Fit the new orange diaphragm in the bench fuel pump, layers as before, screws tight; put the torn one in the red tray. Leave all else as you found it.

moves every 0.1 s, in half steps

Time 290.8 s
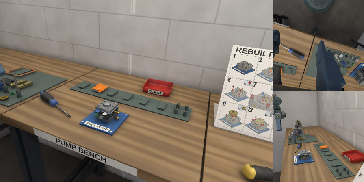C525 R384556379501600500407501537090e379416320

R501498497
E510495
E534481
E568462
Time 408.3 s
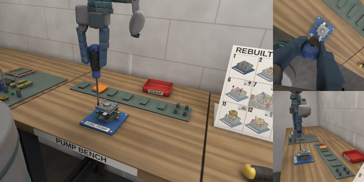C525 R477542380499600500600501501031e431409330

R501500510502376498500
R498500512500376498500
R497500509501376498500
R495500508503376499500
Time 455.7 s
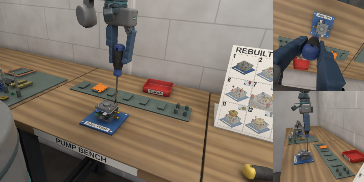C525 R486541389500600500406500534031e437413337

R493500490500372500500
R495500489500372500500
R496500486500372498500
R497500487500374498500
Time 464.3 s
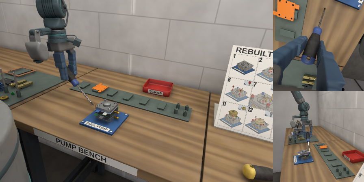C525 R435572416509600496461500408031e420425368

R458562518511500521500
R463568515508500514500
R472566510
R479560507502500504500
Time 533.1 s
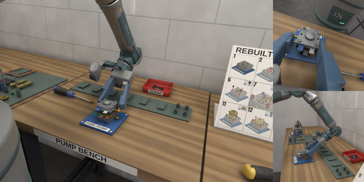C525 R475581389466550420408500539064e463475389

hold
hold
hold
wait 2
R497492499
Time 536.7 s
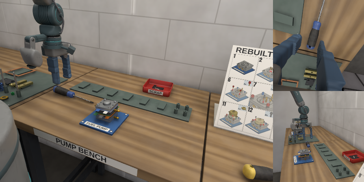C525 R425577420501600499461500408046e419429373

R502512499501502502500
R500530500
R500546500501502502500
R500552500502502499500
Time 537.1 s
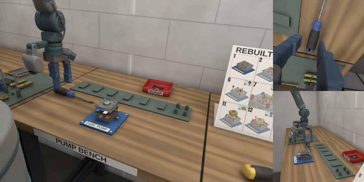C525 R425584420500600500459499409046e419432377

R502546499502502499500
R499536498502502499460
R499522498500502500460
R501512497500500500460
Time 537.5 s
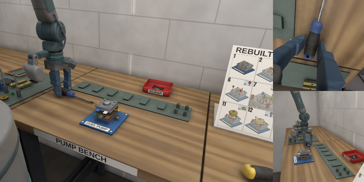C525 R425591421500600500458500409033e420438382

R501504497501500502463
R501502497
R501502497500500500500
hold
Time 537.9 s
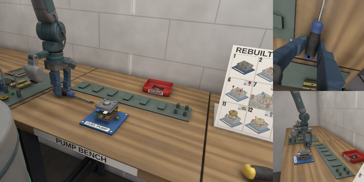C525 R425591421500600500458500409032e420438382

hold
R501492497
R501480497
R501458497
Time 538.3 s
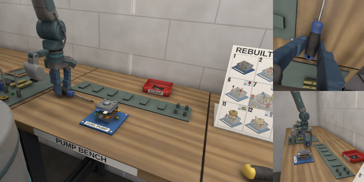C525 R425589421500600500458500409032e420437381

R501440497501500502500
R503424503502500505500
R511416510506498513500
R523408527512498526500
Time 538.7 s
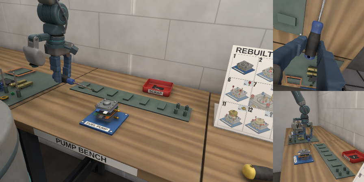C525 R427573422494600503459500409032e421428372

R532404543517498538500
R540404557523498551500
R546410565526498559500
R548430566527498558500
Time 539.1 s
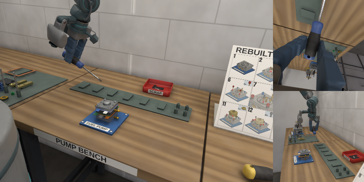C525 R434557432464592515460499409032e433425364

R546454561527498552500
R536492543522498541500
R526518526514498529500
R515526511508500514500
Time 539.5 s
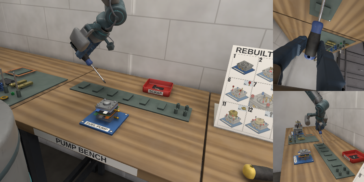C525 R442555442437573526462500408032e448435369

R505518502
R499508496
hold
hold
hold
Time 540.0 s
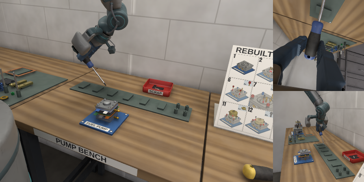C525 R443557442437573527461500408032e450437371

R499498498
hold
R497498499
hold
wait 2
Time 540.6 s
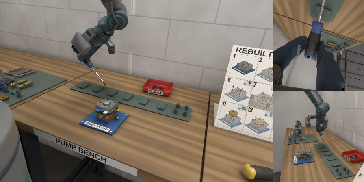C525 R443557442437573527461500408032e450437371

R502504495
R506512493
R512522491
R515528490
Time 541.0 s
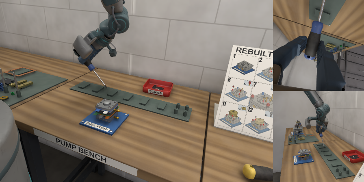C525 R444560441437573527461500408032e451439372

R517524489
R515514490
R512504491
R508500493
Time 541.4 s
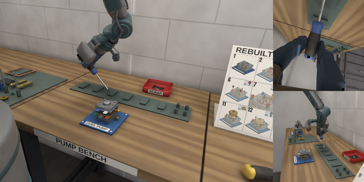C525 R448564440437573527461500408032e454441372

R507496495499500496500
R507494495495500493500
R512486493493500488500
R522482489492500480500
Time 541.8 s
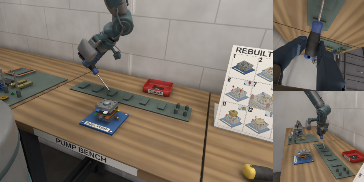C525 R450562439441577524461499408032e454440371

R531476485489500472500
R536476483487500468500
R542476481486500465500
R549476478483500462500
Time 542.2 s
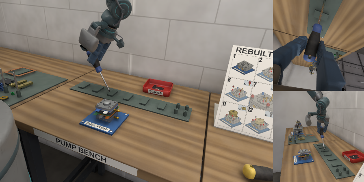C525 R457557436459590517461500408032e448433367

R553480476483500459500
R553484476484500461500
R553490476484500461500
R549496478484500466500
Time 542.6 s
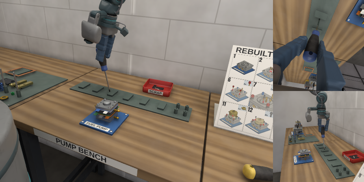C525 R468554432483598507461500408031e443428364

R544500480487502468500
R536504483489502474500
R527508487492500480500
R518510490494500485500
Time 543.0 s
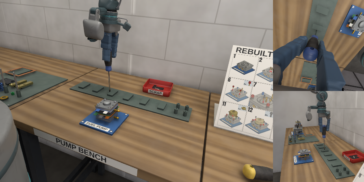C525 R474553430497600501461500408031e441427364

R508512492496500491500
hold
hold
R500496494498498496500
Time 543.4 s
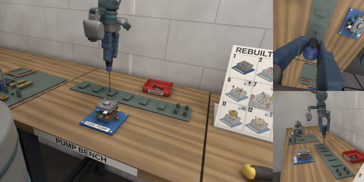C525 R475553429499600501461500408031e441427364

R497476488498494496500
R500442474499484498500
R503414452499476498500
R507418423500466500500
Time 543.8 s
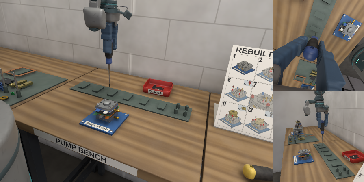C525 R476541423501600501473501404031e437421356

R512438402500458500500
R517464385498454500500
R517480380498454500500
R516492377498452500500
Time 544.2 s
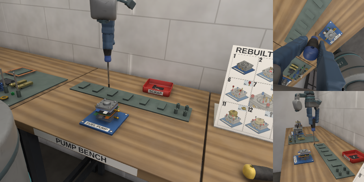C525 R479534400500600501505501400031e433413340

R516498376498450500500
R516502381498446500500
R515504391498446500500
R511506422499458498500
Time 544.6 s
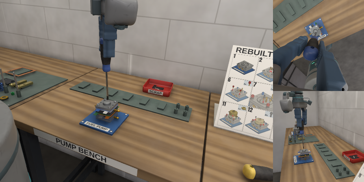C525 R483535377500600500541500409031e430409327

R506506455498472499500
R500504482
R498502495500496500500
hold
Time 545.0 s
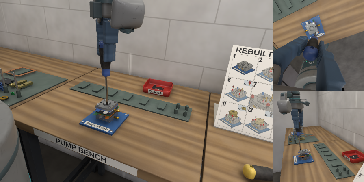C525 R484536374500600499549500413031e430408325

hold
R498496499
hold
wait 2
R499498497
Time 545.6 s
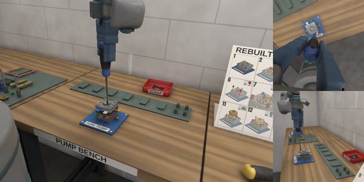C525 R484536374500600500549500413031e430408325

R503498499
R505500498
R506500501
R503502499
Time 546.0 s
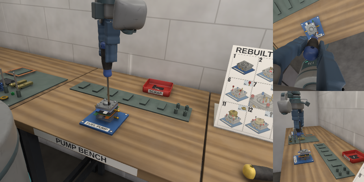C525 R485536374500600500548500413031e431409326

hold
hold
hold
R498498499
hold
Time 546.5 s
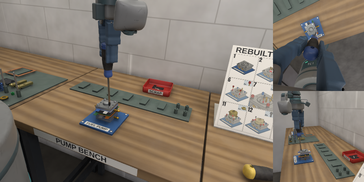C525 R485537374500600500549500413031e431409326

hold
R497500498
R497502498
R497504498
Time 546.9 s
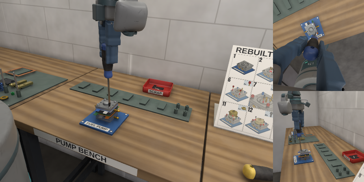C525 R485537374500600500549500413031e431409326

R498502499
R498502499
R498502499
hold
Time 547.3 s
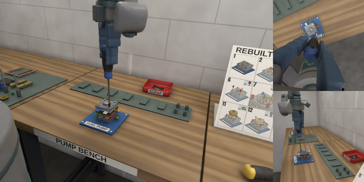C525 R485538374500600500549500413031e432409327

R500502500
hold
R502500501
R503500499
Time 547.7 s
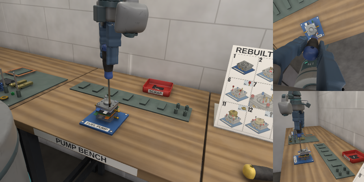C525 R486538374500600499549500413031e432409327

R503500499
hold
hold
hold
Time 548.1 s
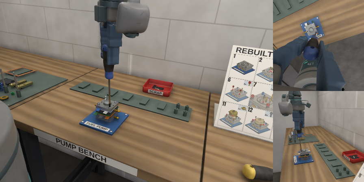C525 R486538374499600499549500413031e433409327

hold
hold
hold
hold
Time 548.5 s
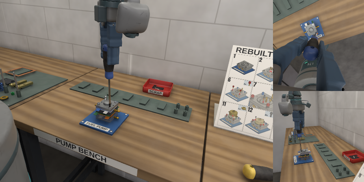C525 R486538374499600500549500413031e433409327

hold
hold
hold
hold
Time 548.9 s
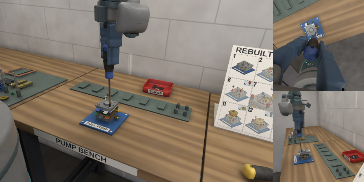C525 R486538374499600500549500413031e433409327

hold
hold
hold
hold
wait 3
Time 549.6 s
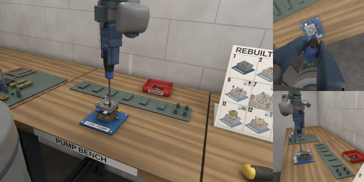C525 R486538374499600500549500413031e433409327

hold
hold
hold
hold
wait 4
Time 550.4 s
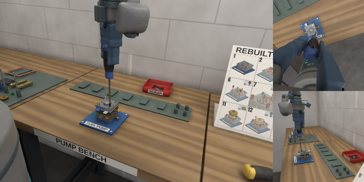C525 R486538374500600500549500413031e433409327

hold
hold
hold
hold
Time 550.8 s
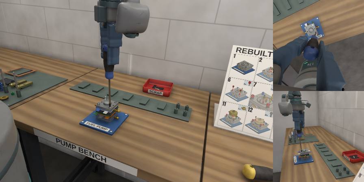C525 R486538374500600500549500413031e433409327

hold
hold
hold
hold
R497500498
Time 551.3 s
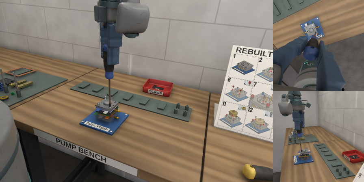C525 R486538374500600500549500413031e433409327

R494500499
R492500498
R492500498
R492500498
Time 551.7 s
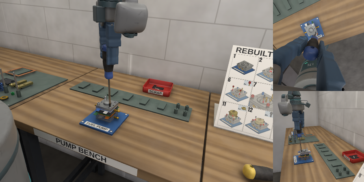C525 R486538374501600500548500413031e432409327

R491500500
hold
R491500500
R492500498
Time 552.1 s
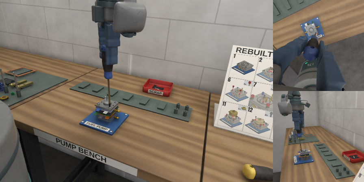C525 R485538374501600500548499413031e431409326

hold
hold
hold
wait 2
R497498498
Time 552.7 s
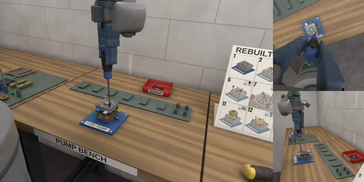C525 R485538374501600500549500413031e431409326

R501496498
R506494501
R513492505
R519492511
